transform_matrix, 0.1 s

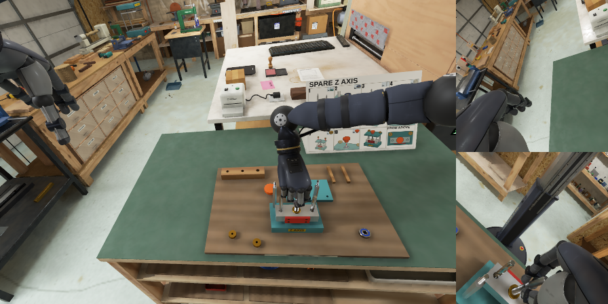R 460 -181 141, 0 0 -100, -93 36 0, 3, tips 15 37 124, 24 55 125, 6 56 126, -10 40 63, -21 39 57. L 584 222 497, 0 0 -100, -100 0 0, 96, tips 15 12 123, 21 -106 124, 4 -106 125, -13 -107 122, -28 -104 102. Base. Camera 188 97 646, 72 -26 -64, -44 -89 -13
right matrix: -0.364 -0.932 -0.001 0.460 -0.932 0.364 -0.001 -0.181 0.001 0.001 -1.000 0.141; gripper: 0.003; thumb: 0.015 0.037 0.124; index: 0.024 0.055 0.125; middle: 0.006 0.056 0.126; ring: -0.010 0.040 0.063; little: -0.021 0.039 0.057
left matrix: 0.000 -1.000 -0.001 0.584 -1.000 0.000 -0.001 0.222 0.001 0.001 -1.000 0.497; gripper: 0.096; thumb: 0.015 0.012 0.123; index: 0.021 -0.106 0.124; middle: 0.004 -0.106 0.125; ring: -0.013 -0.107 0.122; little: -0.028 -0.104 0.102
base: 0.000 0.000 0.000

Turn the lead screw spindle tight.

right matrix: -0.711 -0.703 -0.001 0.459 -0.703 0.711 0.000 -0.182 0.001 0.001 -1.000 0.141; gripper: 0.000; thumb: 0.016 0.044 0.122; index: 0.023 0.051 0.124; middle: 0.006 0.051 0.123; ring: -0.010 0.040 0.060; little: -0.020 0.040 0.054
left matrix: 0.000 -1.000 0.000 0.584 -1.000 0.000 0.000 0.221 0.000 0.000 -1.000 0.497
